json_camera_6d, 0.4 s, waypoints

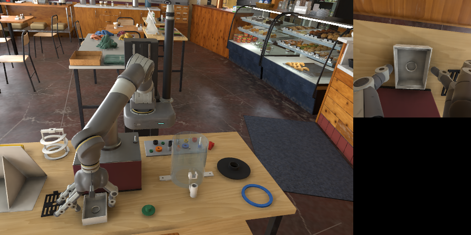R -309 328 953, -8 88 46, -97 5 -25, 98, tips 0 -62 176, 30 123 158, 0 60 178, -30 124 157. Base. Camera 787, 6 -88 -47
{"arm": {"position": [-0.309, 0.328, 0.953], "rotation": [0.245, 0.467, -0.849, -0.966, 0.048, -0.253], "gripper": 0.098, "thumb": [0.000, -0.062, 0.176], "index": [0.030, 0.123, 0.158], "middle": [0.000, 0.060, 0.178], "ring": [-0.030, 0.124, 0.157]}, "base": [0.000, 0.000, 0.000]}

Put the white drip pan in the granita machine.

{"arm": {"position": [-0.310, 0.329, 0.954], "rotation": [0.245, 0.466, -0.850, -0.966, 0.047, -0.252], "gripper": 0.086, "thumb": [0.000, -0.053, 0.176], "index": [0.030, 0.125, 0.157], "middle": [0.000, 0.052, 0.178], "ring": [-0.030, 0.124, 0.157]}, "base": [0.000, 0.000, 0.000]}
